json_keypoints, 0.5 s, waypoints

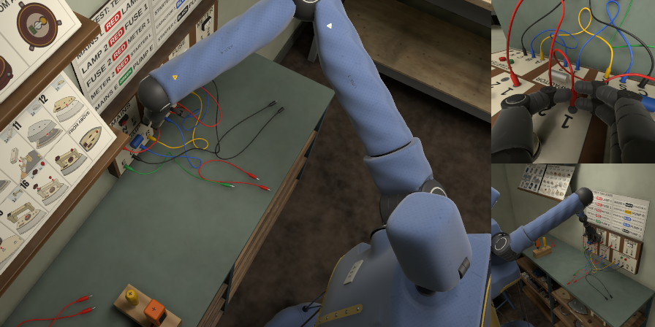R 846 -377 244, 26 -42 -87, 12 91 -40, 3, tips 0 -14 158, 15 10 161, -15 14 160. Base. Camera 353 367 1489, 12 -47 -87, -92 -37 7
{"arm": {"points": [814.7, -326.2, 347.9, 844.7, -387.4, 248.4, 847.5, -366.2, 239.0], "thumb": [0.0, -13.5, 157.9], "index": [15.2, 10.4, 160.7], "middle": [-15.2, 14.2, 160.0]}, "base": [0.0, 0.0, 0.000]}

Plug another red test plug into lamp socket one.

{"arm": {"points": [811.6, -332.2, 361.1, 848.4, -381.7, 257.7, 850.3, -362.9, 251.3], "thumb": [0.0, -8.8, 155.2], "index": [15.2, 4.4, 157.7], "middle": [-15.2, 9.3, 157.0]}, "base": [0.0, 0.1, 0.001]}
